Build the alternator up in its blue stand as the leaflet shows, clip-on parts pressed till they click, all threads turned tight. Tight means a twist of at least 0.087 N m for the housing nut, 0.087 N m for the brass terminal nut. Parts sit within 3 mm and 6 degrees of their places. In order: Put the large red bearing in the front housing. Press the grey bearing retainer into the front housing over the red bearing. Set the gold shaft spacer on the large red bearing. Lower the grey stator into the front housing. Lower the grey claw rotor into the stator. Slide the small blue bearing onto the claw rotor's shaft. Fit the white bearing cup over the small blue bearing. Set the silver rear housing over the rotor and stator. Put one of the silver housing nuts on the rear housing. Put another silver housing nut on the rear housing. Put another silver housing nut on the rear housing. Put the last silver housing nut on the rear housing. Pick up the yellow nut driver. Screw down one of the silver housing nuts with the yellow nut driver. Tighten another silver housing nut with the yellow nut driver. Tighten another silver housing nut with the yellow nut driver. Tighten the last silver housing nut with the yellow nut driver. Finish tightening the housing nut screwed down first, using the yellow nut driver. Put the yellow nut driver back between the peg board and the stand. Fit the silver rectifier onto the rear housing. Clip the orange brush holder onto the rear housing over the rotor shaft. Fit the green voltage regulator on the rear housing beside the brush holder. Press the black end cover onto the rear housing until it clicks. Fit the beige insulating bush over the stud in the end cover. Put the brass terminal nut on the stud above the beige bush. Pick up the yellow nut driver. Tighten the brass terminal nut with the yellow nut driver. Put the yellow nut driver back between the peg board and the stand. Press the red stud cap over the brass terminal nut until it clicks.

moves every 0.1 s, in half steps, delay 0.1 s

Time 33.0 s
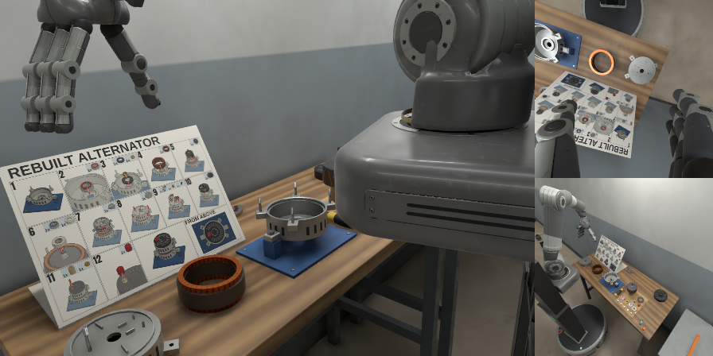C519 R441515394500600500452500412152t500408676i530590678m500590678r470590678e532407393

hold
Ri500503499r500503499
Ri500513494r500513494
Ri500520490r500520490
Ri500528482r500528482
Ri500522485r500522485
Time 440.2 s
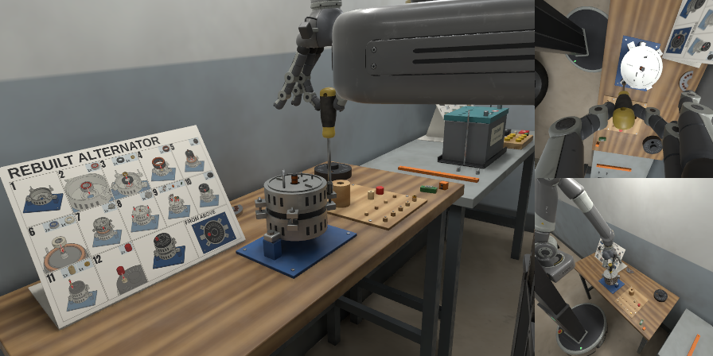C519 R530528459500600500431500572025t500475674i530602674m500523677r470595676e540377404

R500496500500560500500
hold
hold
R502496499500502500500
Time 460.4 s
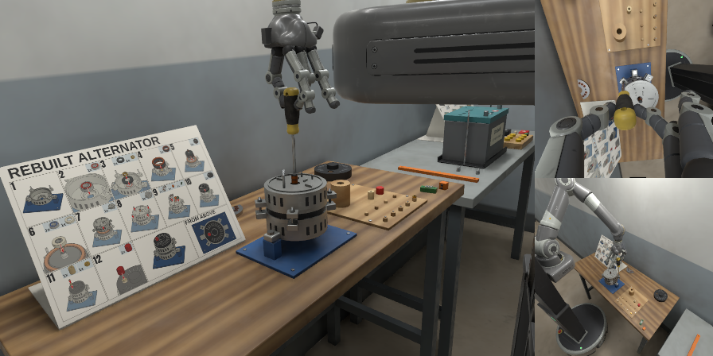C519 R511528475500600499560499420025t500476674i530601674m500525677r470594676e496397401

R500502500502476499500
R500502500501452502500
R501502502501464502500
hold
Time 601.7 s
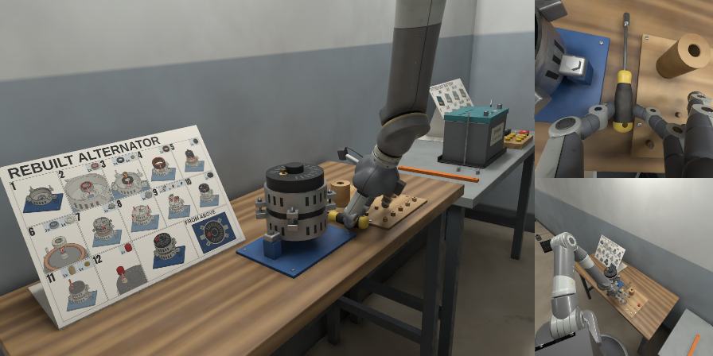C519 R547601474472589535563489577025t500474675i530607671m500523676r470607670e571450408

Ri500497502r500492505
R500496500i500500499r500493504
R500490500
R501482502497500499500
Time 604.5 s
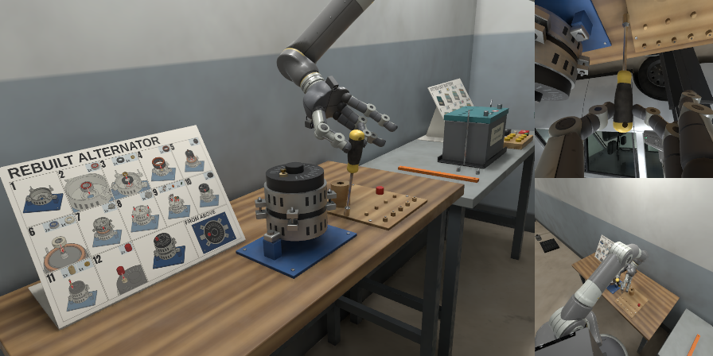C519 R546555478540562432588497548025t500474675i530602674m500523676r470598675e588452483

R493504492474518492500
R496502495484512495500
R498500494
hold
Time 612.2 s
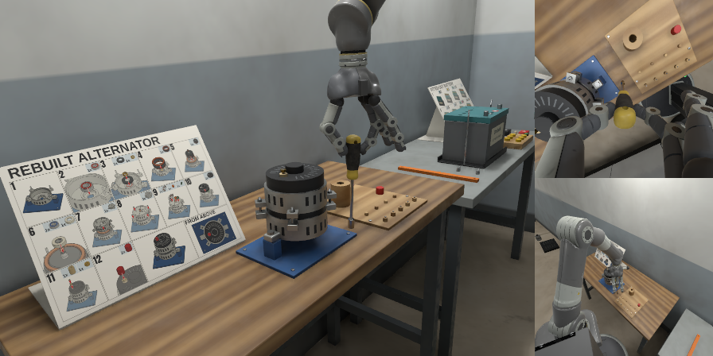C519 R545557473500600500598500517025t500476675i530600674m500523677r470600674e605414444

hold
R500498500
R500492500e501492502
R500478500e501480502
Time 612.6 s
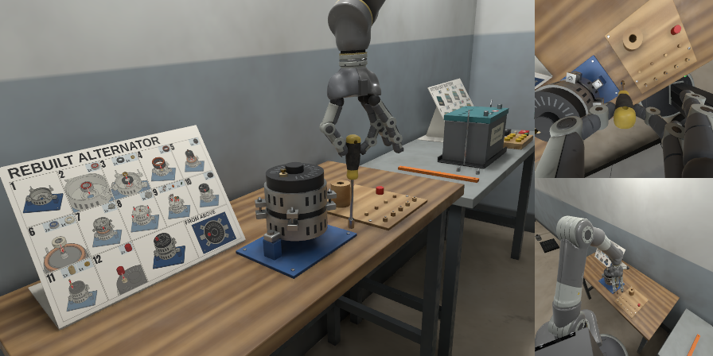C519 R545556473500600500598500517025t500476675i530600675m500523677r470595676e605414444

R500466500e500466500
R500454500e501458497
R500446500e507454496
R500450500e506458498
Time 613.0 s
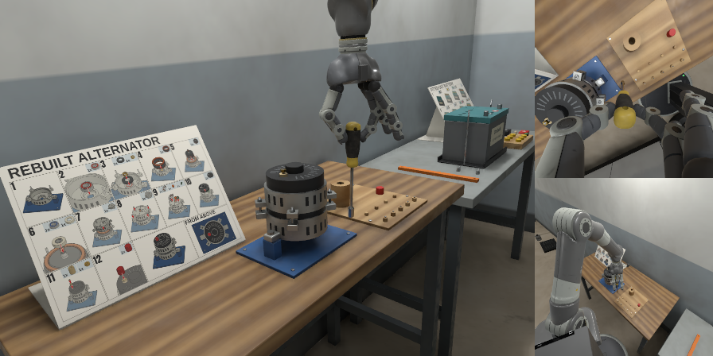C519 R545548473500600500598500517025t500476675i530599675m500523677r470595676e606408444

R500458500e500460500
R500462500e498460501
R500462500e498460501
R502460499e498460501
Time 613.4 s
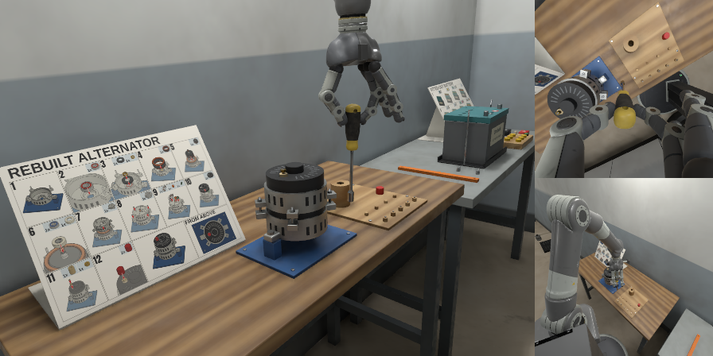C519 R545538473500600500598500517025t500476675i530599675m500523677r470595676e606398444

R500456500e500458500
R500458500e500460500
R500460500e500460500
R500466500e495464504
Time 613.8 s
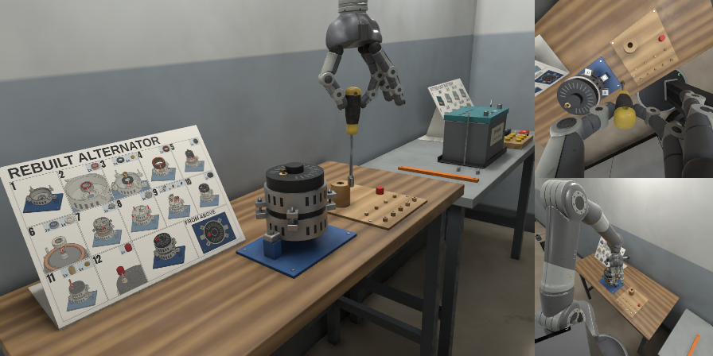C519 R545528473500600500598500517025t500476675i530599675m500523677r470595676e606387444

R500478500e491472505
Re494488502
hold
hold
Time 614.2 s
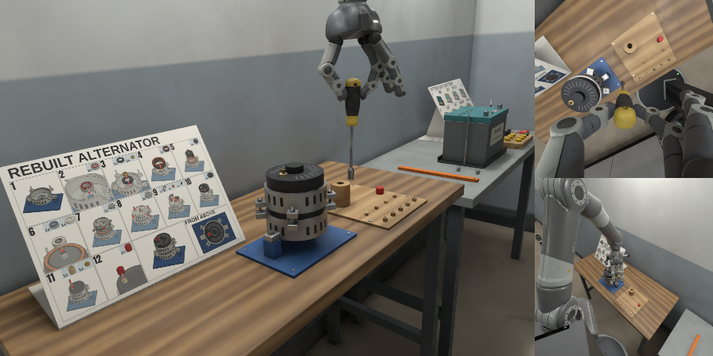C519 R545525473500600500598500517025t500476675i530599675m500523677r470595676e605383444

hold
hold
R500494500
R500490500
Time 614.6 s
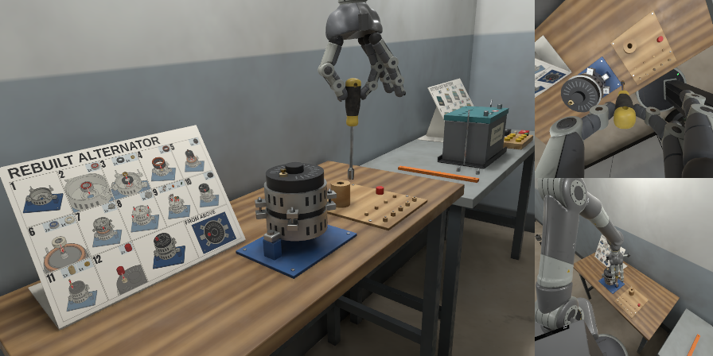C519 R545525473500600500598500517025t500476675i530599675m500523677r470595676e605383444

R502478499
R500466500
R497456497500490500500
R494452494499478498500
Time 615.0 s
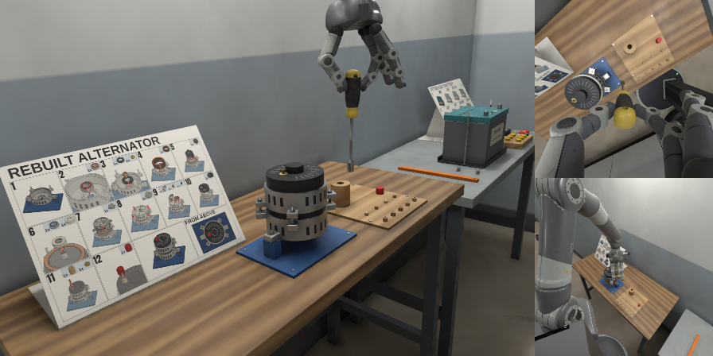C519 R545518473499600500598501520025t500476675i530599675m500523677r470595677e610380442

R485456492499458498500
R478466490500440500500
R474478485500422500500
R471486482500406500500e499504515
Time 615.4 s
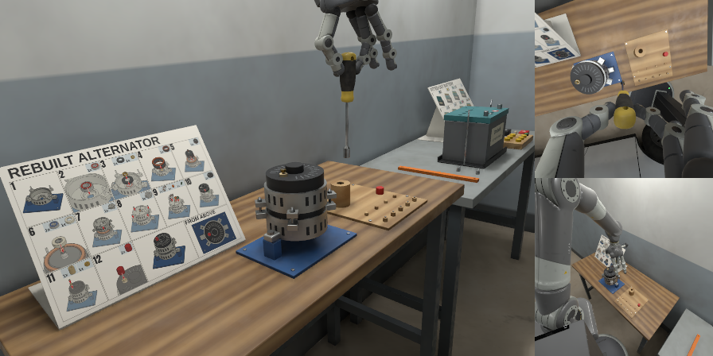C519 R541511471500600500584500554025t500476675i530599675m500523677r470595677e612379442

R466488480500400500500e494506521
R467488481500400500500
R467490481498400501500
R468490479498400501500
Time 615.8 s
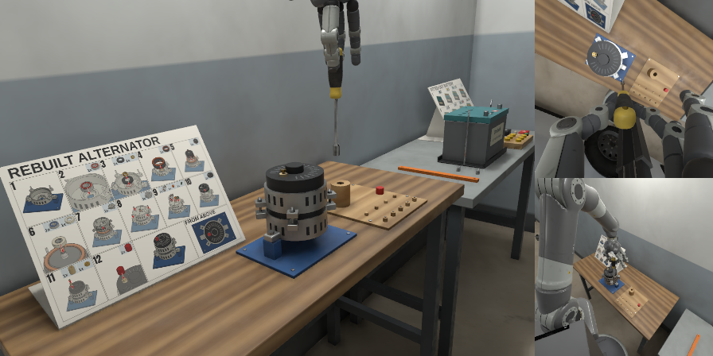C519 R534508467500600500522500597025t500476675i530599675m500523677r470595677e611380445

R466490480500400500500
R467490481500400500500
R467490481500400500500e489512525
R469488481498400501500
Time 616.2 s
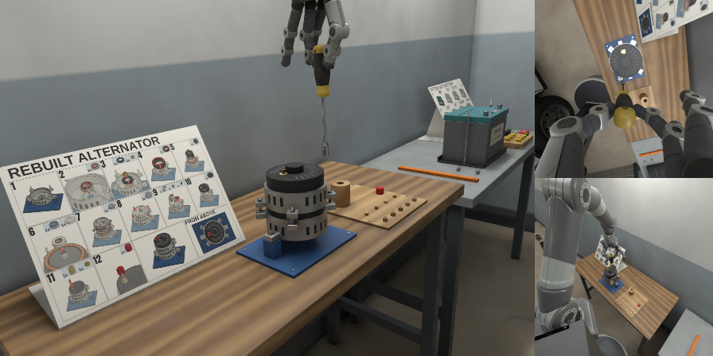C519 R526506462500600500447500585025t500476675i530599675m500523677r470595677e608382448

R469490481498400501500
R467490481500400500500
R466490480500400500500
R467490481500400500500
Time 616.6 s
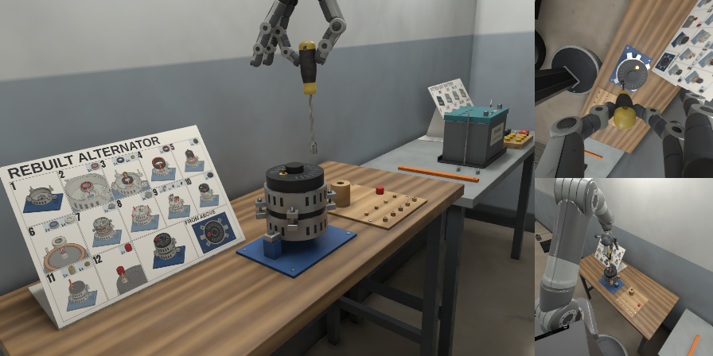C519 R519504458500600500402500522025t500476675i530599675m500523677r470595677e605385453

R469490481500398500500e485520524
R469488481500398500500
R467490481500400500500
R466490480501402502500
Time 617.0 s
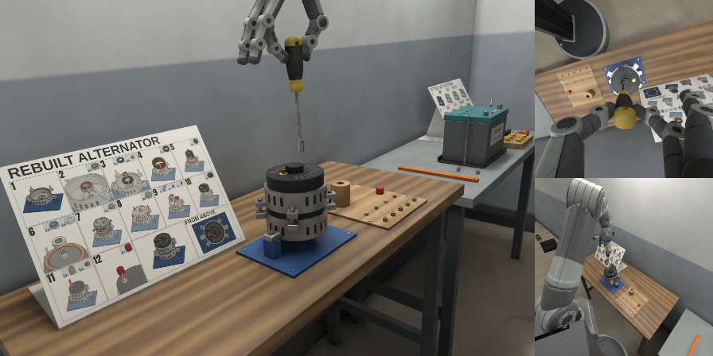C519 R512502453500600500416500445025t500476675i530599675m500523677r470595677e601390458

R471492482501412502500
R476494485500424500500
R482498489500442500500
R487502494500462500500i500499500m500452472e490514514
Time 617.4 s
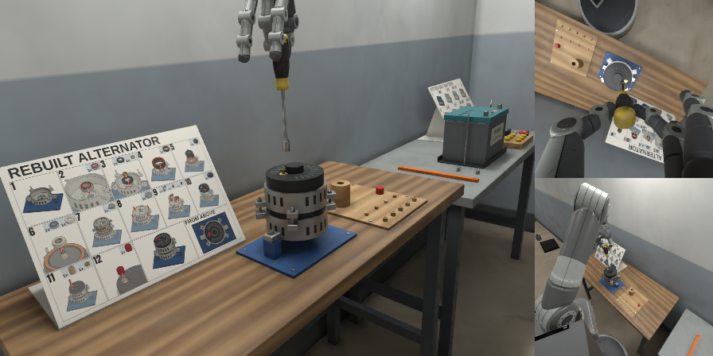C519 R506500449500600500466500406025t500476675i530599675m500523677r470595677e597394460

R494504496500482500500e493510511
hold
R499500498500498500500i500497501
hold
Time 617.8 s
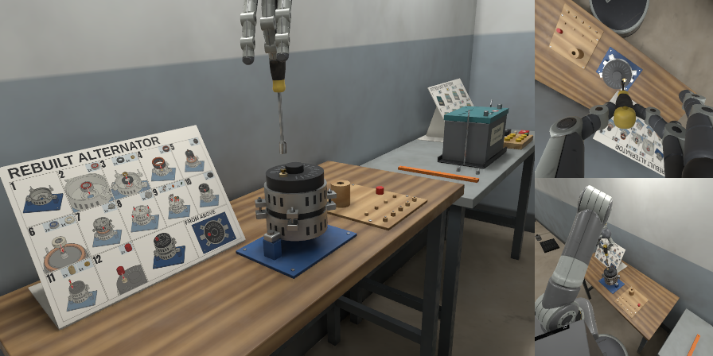C519 R504501449500600500478500402025t500476675i530598675m500523677r470595677e595396462

hold
hold
hold
R495508478508498499500
R488518458516496497500
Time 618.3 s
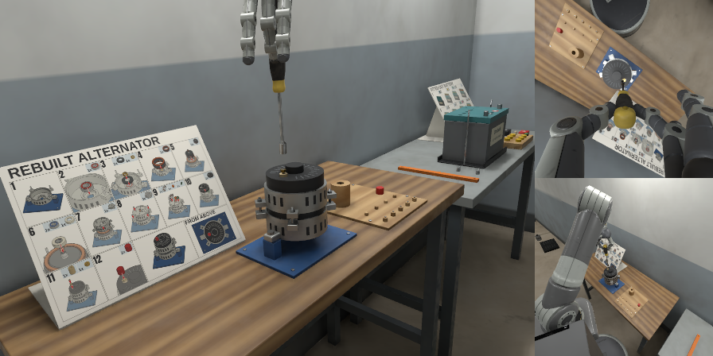C519 R504501449500600501479501402025t500476675i530596676m500523677r470595677e594396461

R486528446522496495500
R487532447525498494500
R492528456524500496500
R493524466520500498500
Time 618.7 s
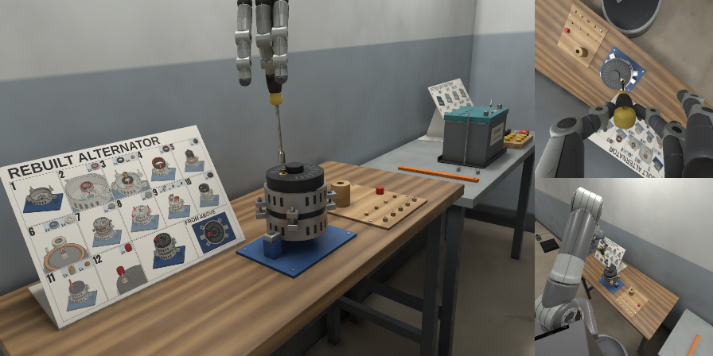C519 R502507439504599515481516403025t500476675i530596676m500523677r470595677e587399452

R498518482
R498510494504500499500
R502504506
R502500508
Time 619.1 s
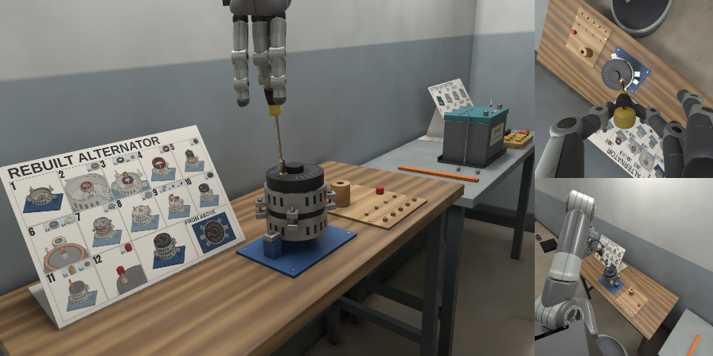C519 R501511434505597525481525405025t500476675i530596676m500523677r470595677e582402445

R502498508
R502498508498500501500
R504496518492500502500
R507494529487500504500
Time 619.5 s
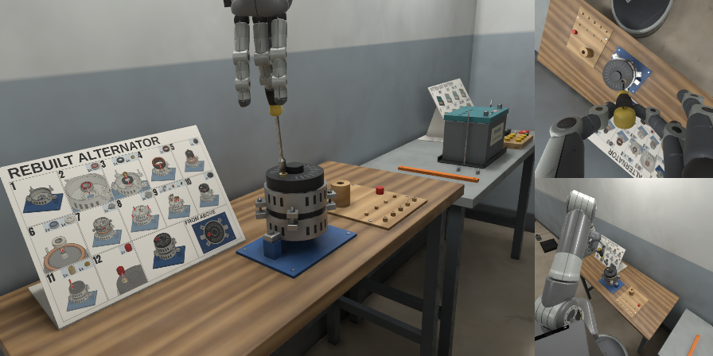C519 R501511436505597524481524405025t500476675i530596676m500523677r470595677e583401446

R511494541480500504500
R510494545477500506500
R508496544477500506500
R508498537478500505500
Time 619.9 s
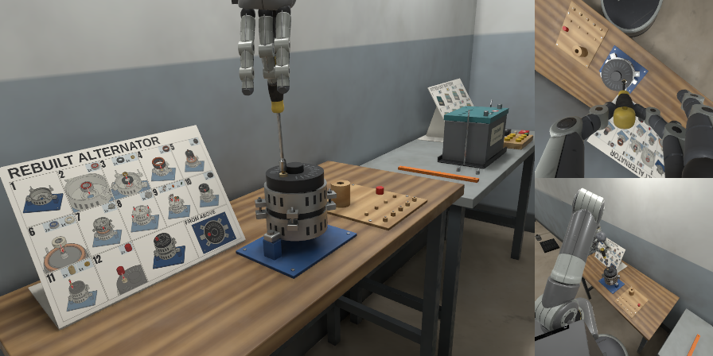C519 R503510445501600508481508402025t500475675i530596676m500523677r470595677e591399459

R506500525484500503500
R502500514492500501500
hold
hold
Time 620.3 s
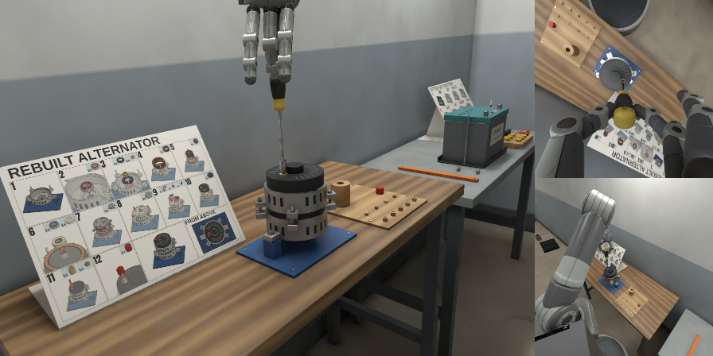C519 R504510449499600498481498402025t500475675i530596676m500523677r470595677e593399465

R502500499500500500500
hold
R500500500
R499504498502500499500
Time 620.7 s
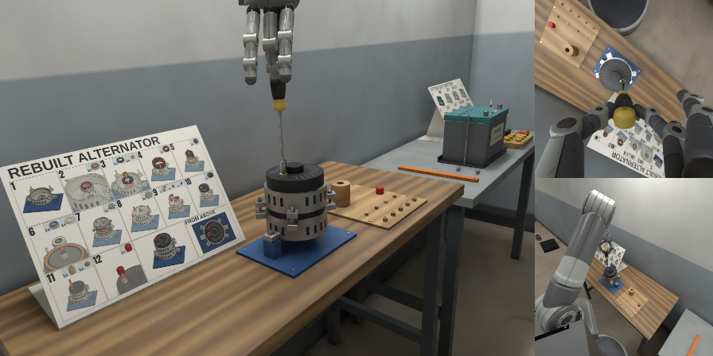C519 R504510449499600497481497402025t500475675i530596676m500523677r470595677e593399465

R501508496506506498500
R501506497504530499500e495500491
R502502499502556499500
R503500501502580499500t500530487i500499500
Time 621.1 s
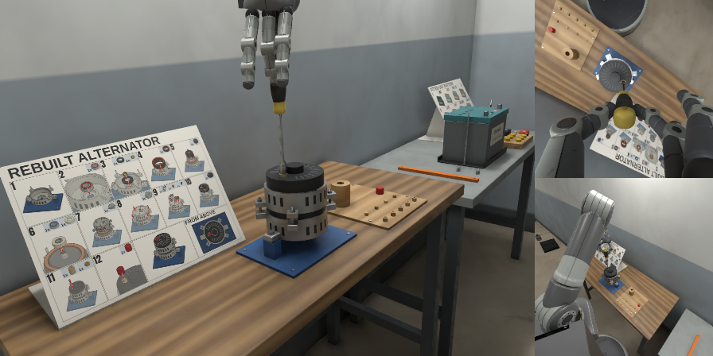C519 R504512449500600499471500404025t500475675i530596676m500523677r470595677e592400463

R500500500502596499500
R500500500500604500500e499490477
R500500500500604500500
R502500499502602499500
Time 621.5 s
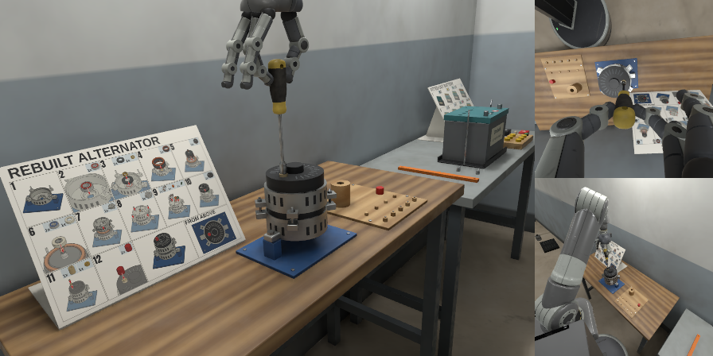C519 R504512449500600500411500455025t500475675i530594676m500523677r470595677e591397457

R500500500502604499500
R499500498500604500500e500494479
R502500499500604500500
R503500501500602500500
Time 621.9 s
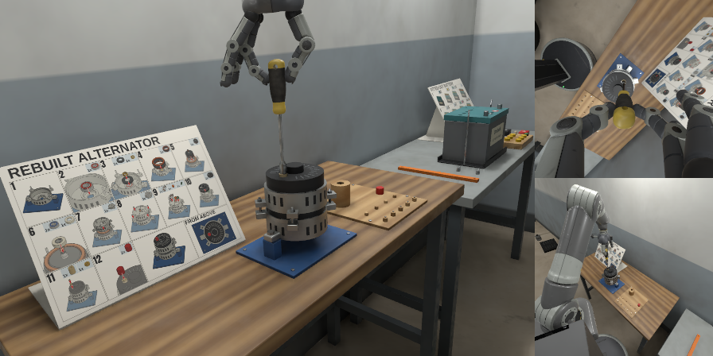C519 R504512449500600500403500524025t500475675i530594676m500523677r470595677e591396452

R499500498500602500500
R499500498500604500500
R500500500500604500500
R500500500500602500500e497498478
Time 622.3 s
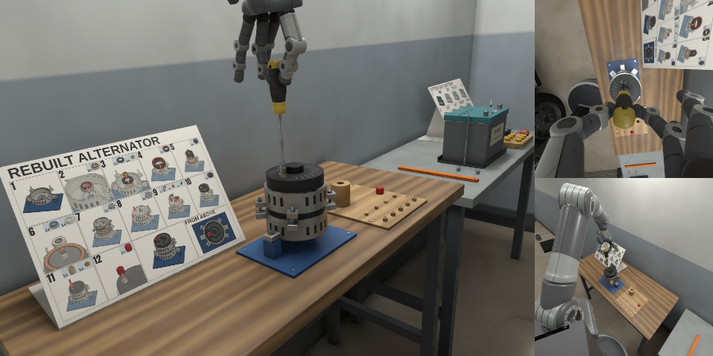C519 R504512449500600500451500587025t500475675i530595676m500523677r470595677e590394446

R500500500500602500500
R500500500500604500500
R499500498500604500500
R499500498500602500500
